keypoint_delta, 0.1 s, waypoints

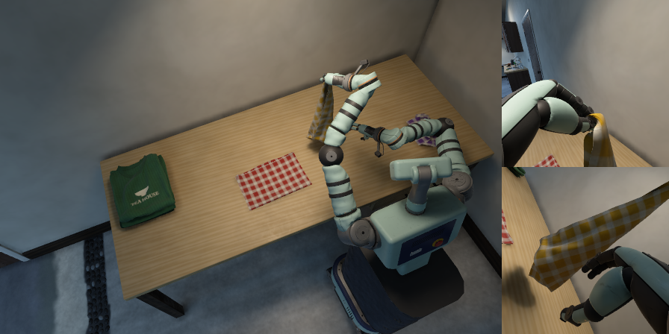R 359 1366 953, -23 88 42, -73 -44 52, 58, tips 12 4 105, 18 75 105, 3 75 105. L 199 1071 1026, -23 68 69, 96 26 7, 0, tips 11 -35 105, 19 -40 105, 4 -39 106. Base. Camera 2394, -8 86 50, 100 9 0

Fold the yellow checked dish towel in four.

R453519474543490528521499520t500499500i500501500m500501500 L499501500501499500501499500t506467482i495522488m500512492 B500500500
